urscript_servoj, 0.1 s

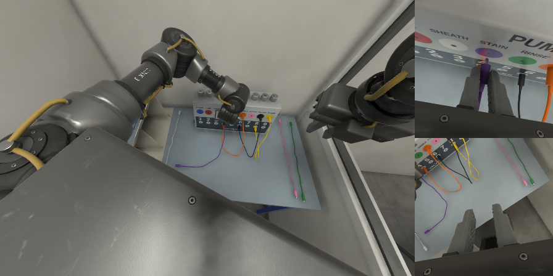R joints 141 16 -99 137 -67 20 33, 388 -109 1352, 34 0 -94, 0 -100 0, 25. L joints 89 12 -119 98 -73 -39 22, 586 175 1027, 53 21 -82, 38 -93 0, 12. Torso joints 927. Base. Head 28 58. Camera 111 32 1608, 46 25 -85, 47 -88 0
servoj([2.4658, 0.2829, -1.7321, 2.3946, -1.1749, 0.3478, 0.5715]) # right
rq_move(198) # right
servoj([1.5472, 0.2157, -2.0806, 1.7165, -1.2783, -0.6755, 0.3821]) # left
rq_move(226) # left
set_torso([0.927])
set_base([0.000, 0.000, 0.0000])
set_head([0.4887, 1.0176])

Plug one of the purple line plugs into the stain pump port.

servoj([2.4653, 0.2829, -1.7325, 2.3940, -1.1751, 0.3475, 0.5706]) # right
servoj([1.5484, 0.2167, -2.0789, 1.7077, -1.2725, -0.6715, 0.3697]) # left
rq_move(255) # left
set_head([0.4888, 1.0148])
